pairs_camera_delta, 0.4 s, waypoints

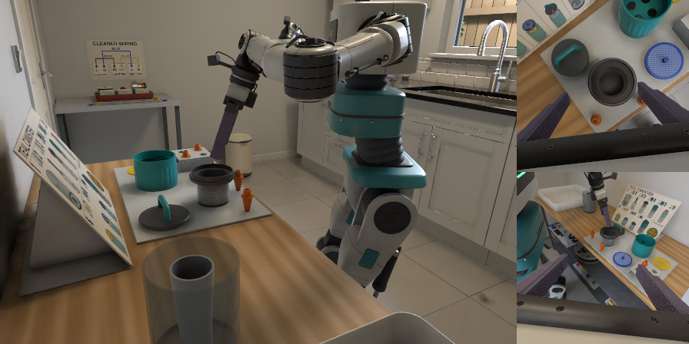R 62 -379 1312, -27 74 -62, -95 -8 32, 128. L -98 -66 924, -35 88 33, 5 -33 94, 128. Camera 429, 1 -94 -34

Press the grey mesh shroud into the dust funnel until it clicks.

R: position x=+0 y=+0 z=+0 rotation rx=-0.1 ry=+0.2 rz=+0.1 | L: position x=+0 y=-7 z=+19 rotation rx=+0.1 ry=+0.2 rz=+0.1 grip=+1
